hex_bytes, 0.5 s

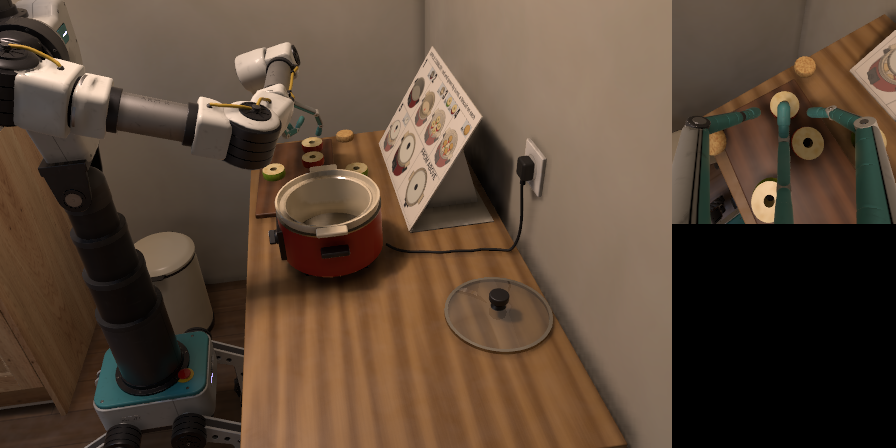R -158 735 1423, 23 86 46, 57 26 -78, 77, tips 0 -47 200, 40 23 199, 35 -21 162. Camera 807, -5 58 81, 100 9 0

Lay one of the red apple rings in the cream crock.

7FF7FBA3B8008008008D18008008008008008008177F87C1
